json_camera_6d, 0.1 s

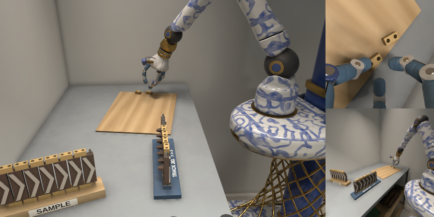R -55 -114 1319, -39 75 54, -10 -61 78, 28, tips 0 -22 147, 19 11 146, -19 11 147. Base. Camera 1375, -1 -90 -43
{"arm": {"position": [-0.055, -0.114, 1.319], "rotation": [-0.914, -0.255, -0.315, -0.099, -0.613, 0.784], "gripper": 0.028, "thumb": [0.000, -0.022, 0.147], "index": [0.019, 0.011, 0.146], "middle": [-0.019, 0.011, 0.147]}, "base": [0.000, 0.000, 0.000]}

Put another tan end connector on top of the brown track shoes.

{"arm": {"position": [-0.058, -0.108, 1.322], "rotation": [-0.914, -0.255, -0.316, -0.100, -0.613, 0.783], "gripper": 0.028, "thumb": [0.000, -0.021, 0.147], "index": [0.019, 0.011, 0.146], "middle": [-0.019, 0.010, 0.147]}, "base": [0.000, 0.000, 0.000]}
